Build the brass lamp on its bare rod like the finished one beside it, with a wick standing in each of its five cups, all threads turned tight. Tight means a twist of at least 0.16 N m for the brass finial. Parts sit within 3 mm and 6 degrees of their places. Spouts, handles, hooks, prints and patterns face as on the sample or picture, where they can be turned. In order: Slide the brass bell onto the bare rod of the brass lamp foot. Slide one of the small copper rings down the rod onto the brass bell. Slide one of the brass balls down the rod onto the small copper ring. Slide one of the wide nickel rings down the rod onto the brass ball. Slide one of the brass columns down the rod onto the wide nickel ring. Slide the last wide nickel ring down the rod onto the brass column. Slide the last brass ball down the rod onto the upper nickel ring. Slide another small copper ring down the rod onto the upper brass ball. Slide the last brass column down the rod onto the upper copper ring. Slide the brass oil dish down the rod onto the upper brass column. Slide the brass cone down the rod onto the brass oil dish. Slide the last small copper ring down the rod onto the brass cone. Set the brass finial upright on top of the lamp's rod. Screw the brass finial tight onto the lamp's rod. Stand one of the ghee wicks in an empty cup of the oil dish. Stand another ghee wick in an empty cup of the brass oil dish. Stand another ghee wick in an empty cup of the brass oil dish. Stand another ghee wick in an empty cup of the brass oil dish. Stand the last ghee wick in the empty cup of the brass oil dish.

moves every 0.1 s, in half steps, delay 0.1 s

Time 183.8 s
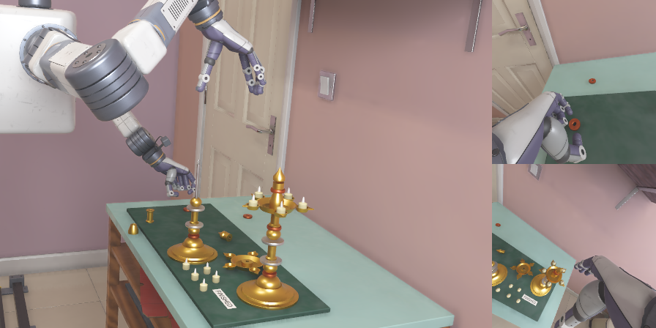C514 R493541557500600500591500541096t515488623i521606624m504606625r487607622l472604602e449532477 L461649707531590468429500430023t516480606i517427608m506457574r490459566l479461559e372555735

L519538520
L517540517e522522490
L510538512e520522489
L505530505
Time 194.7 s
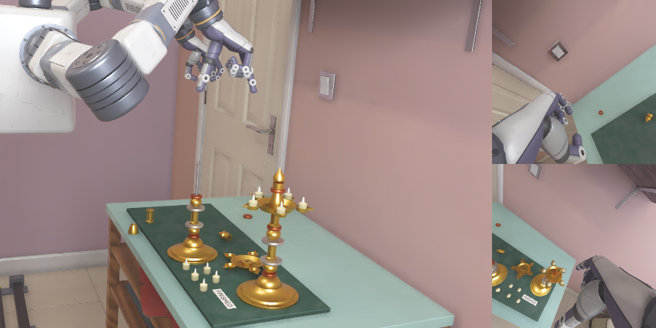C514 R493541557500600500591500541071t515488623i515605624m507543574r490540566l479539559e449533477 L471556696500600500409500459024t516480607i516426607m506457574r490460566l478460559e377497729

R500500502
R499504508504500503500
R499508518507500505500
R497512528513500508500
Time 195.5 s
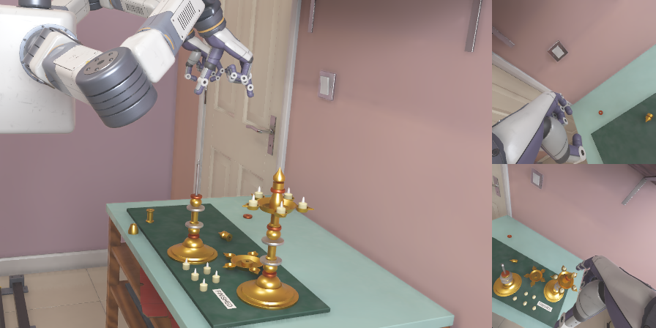C514 R491545567490598514591504540071t515488623i515605624m507543574r490540566l479539559e453535479 L471556696500600500409500459024t516480607i516426607m506457574r490460566l478460559e377497729

R477526585538506537500
R471524592541508546500e529526521
R464520597543512554500e528524525
R457516602544514563500e530532528
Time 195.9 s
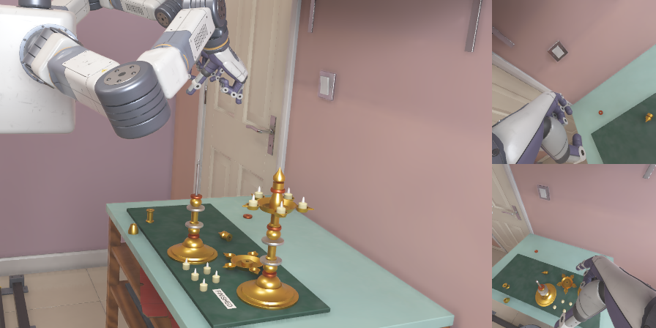C514 R485549586465584540590519540071t515488623i515605624m507543574r490540566l479539559e459540483 L471556696500600500409500459024t516480607i516426607m506457574r490460566l478460559e377497729

R453510603542516571500e533538534
R451504603541518578500e530542536
R451500603539520590500e529544540
R452496599533520599500e529548544
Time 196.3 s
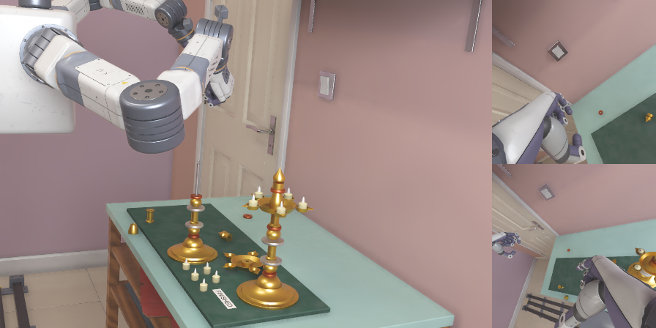C514 R473550609438541566576550540071t515488623i515605624m507543574r490540566l479539559e466548491 L471556696500600500409500459024t516480607i516426607m506457574r490460566l478460559e377497729

R457494594526518606500e528552550
R462496591520518615500e525554553
R466500587515518622500e520556556
R471508584508516627500e516558560
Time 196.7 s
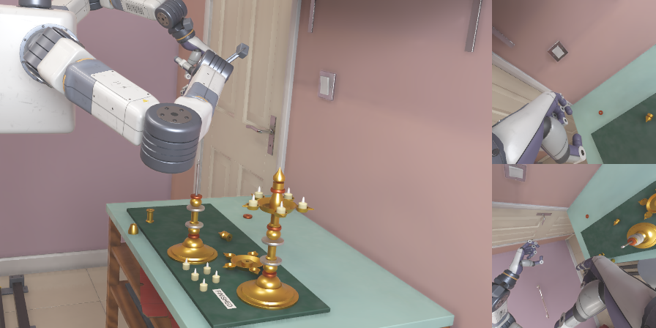C514 R463546632446469578518587547071t515488623i515605624m507543574r490540566l479539559e473562505 L471556696500600500409500459024t516480607i516426607m506457574r490460566l478460559e377497729

R475518581501512632500e511558563
R478530577494510635500
R478544575488508638500
R479556571483506639500
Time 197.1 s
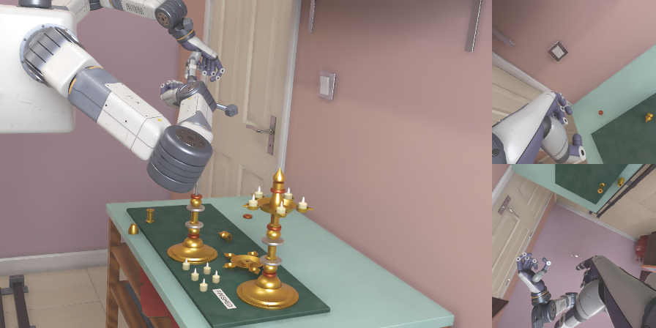C514 R460548647494442581449572548071t515488623i515605624m507543574r490540566l479539559e474571515 L471556696500600500409500459024t516480607i516426607m506457574r490460566l478460559e377497729

R478568569479506639500
R476580565475506638500
R479594561469508641500e497532564
R482602556463512638500e503518562
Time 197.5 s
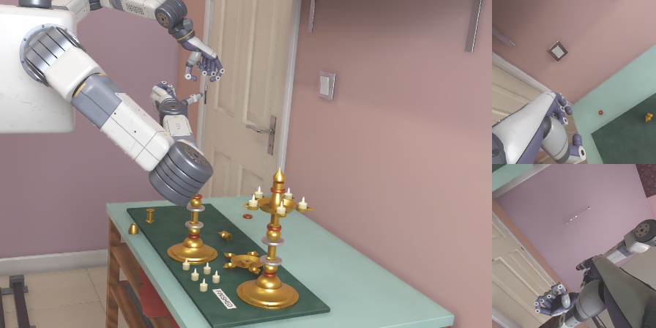C514 R457564663544478587411500545071t515488623i515605624m507543574r490540566l479539559e473582530 L471556696500600500409500459024t516480607i516426607m506457574r490460566l478460559e377497729

R486600544463514626500e505510554
R488594530464518611500e506504544
R492588521462520599500e509496538
R492580513462520587500e510492534
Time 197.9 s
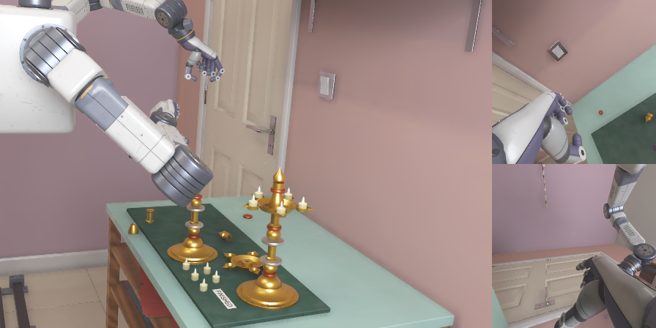C514 R454588672541547578447442562071t515488623i515605624m507543574r490540566l479539559e474585542 L471556696500600500409500459024t516480607i516426607m506457574r490460566l478460559e377497729

R491572506464520579500e509492530
R488564500465522571500e510490526
R484558497466522565500e508490526
R483552493467522557500e508490524
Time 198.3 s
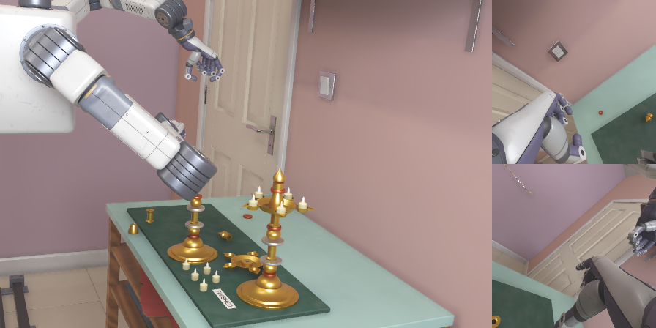C514 R450606673512582556495445583071t515488623i515605624m507543574r490540566l479539559e475584548 L471556696500600500409500459024t516480607i516426607m506457574r490460566l478460559e377497729

R481546491469520551500e506492521
R481540491472518546500e507492519
R481534491473518540500e505492519
R482528489476516534500e505492517
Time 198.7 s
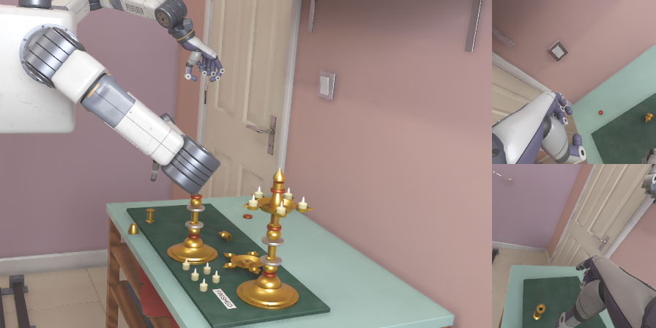C514 R445616671483592535526469592071t515488623i515605624m507543574r490540566l479539559e477582553 L471556696500600500409500459024t516480607i516426607m506457574r490460566l478460559e377497729

R484524489479514529500e504492513
R488518490482512523500e504494511
R489512492487508518500e502496511
R491510494490506512500e501498506
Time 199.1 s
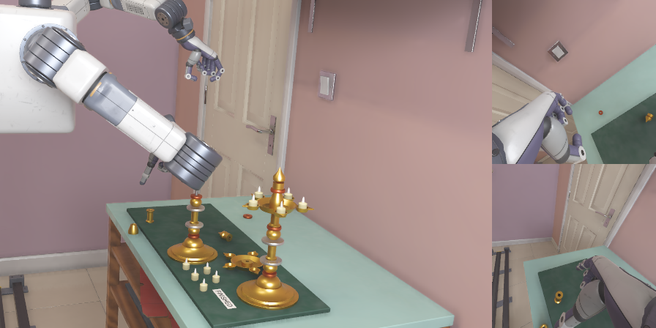C514 R441622668466591523540492591071t515488623i515605624m507543574r490540566l479539559e477581556 L471556696500600500409500459024t516480607i516426607m506457574r490460566l478460559e377497729

R494506497492504509500e501498506
hold
hold
hold
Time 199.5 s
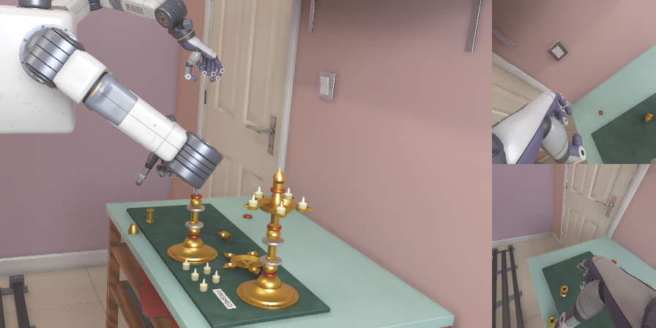C514 R440623667460590519543500590071t515488623i515605624m507543574r490540566l479539559e478580557 L471556696500600500409500459024t516480607i516426607m506457574r490460566l478460559e377497729

hold
R495510503t500504501i500492501
R493522507t500512501i500483498
R485544514t500511501i500484497
R482560519t500512499i500485487
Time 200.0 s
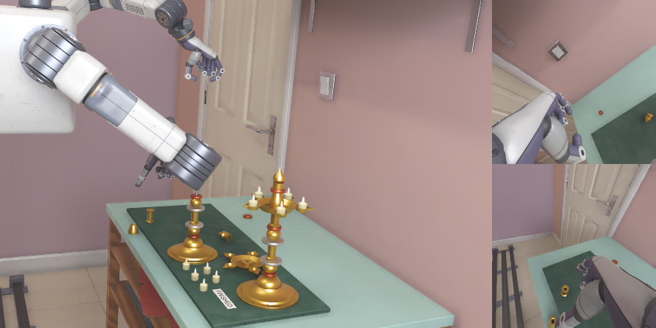C514 R439625668460590519543500590062t515492624i515596625m507543574r490540566l479539559e477582558 L471556696500600500409500459024t516480607i516426607m506457574r490460566l478460559e377497729

R482566521t500510494i501487485
R488562520500500498500t500512487i501489488e474526518
R493548517t500512484i501490494e483516515
R500532512t500511487i500498498
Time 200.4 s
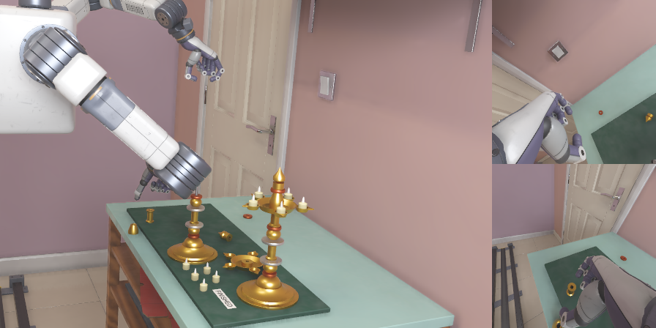C514 R436638672460590519543500590037t516508619i516577609m507543574r490540566l479539559e471588562 L471556696500600500409500459024t516480607i516426607m506457574r490460566l478460559e377497729

R503518505t501510494i500498499
Rt500505499i501494498m500500499r500500499l500500499
R500500500t500502500i500497501m499500500r500501500l501500500
Rt501502499r500500501l500500501 L500500500
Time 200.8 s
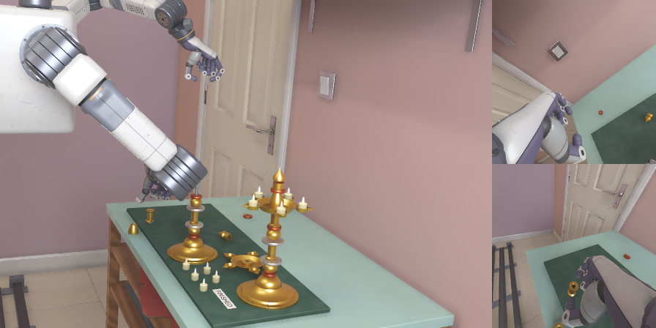C514 R436643673461590519543500590022t516521607i517572607m507543574r490540566l479539559e470590563 L471556696500600500409500459024t516480607i516426607m506457574r490460566l478460559e377497729

R500500502t501502499i500501501m500500501r500500501l500500501
Rt501505498i501494498m500500499r500500499l500500499
Rt500501500i500500499m501500500r500500499l501500500
R503508507i500501500
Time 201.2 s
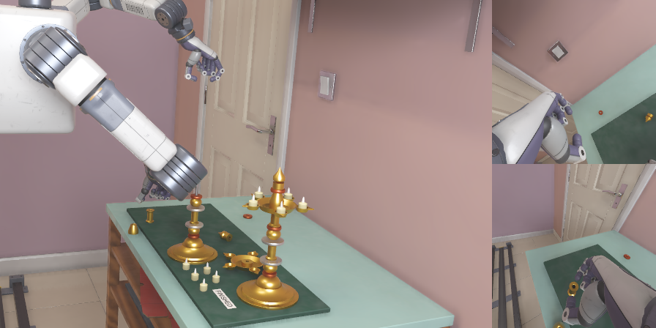C514 R436643674461590519543500590018t517523606i517569607m506543574r490540566l479539560e469590563 L471556696500600500409500459024t516480607i516426607m506457574r490460566l478460559e377497729

R508518514m500500501l500500501
R510530522
R512538526
R510540522
